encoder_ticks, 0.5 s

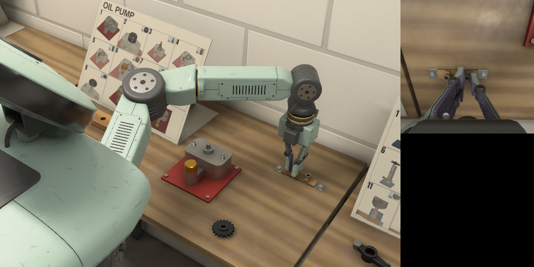R joints -29 108 91 84 72 91 -55, 775 -145 31, 0 -1 -100, 0 100 -1, 11. Torso joints 584. Base. Camera -171 -541 914, 64 46 -62, 59 -81 0
1722,3274,3084,3005,2867,3078,1417,11,584,0,0,2048

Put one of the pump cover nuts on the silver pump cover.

1719,3283,3078,3004,2859,3086,1408,0,584,0,0,2048
